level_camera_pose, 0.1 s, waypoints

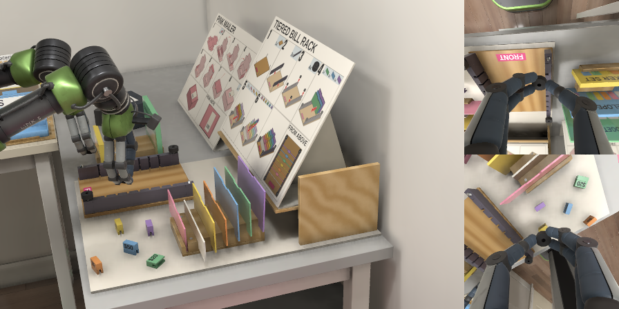R -236 553 1168, 0 100 -1, -21 -1 -98, 14, tips 0 -15 145, 12 15 146, -12 18 147. L -362 586 1400, 16 99 2, -13 0 99, 13, tips 0 14 145, 12 -15 146, -12 -17 147. Base. Camera 691, -2 41 91, 100 5 0
R441638542500600499479499402014t500500500i500500500m500500500 L410646600516599502487500599013t500500500i500500500m500500500 B500500500

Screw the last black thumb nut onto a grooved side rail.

R451641552500600500524500403001t500515494i500490496m500486495 L404648602515599503479500598000t500487494i500511496m500514495
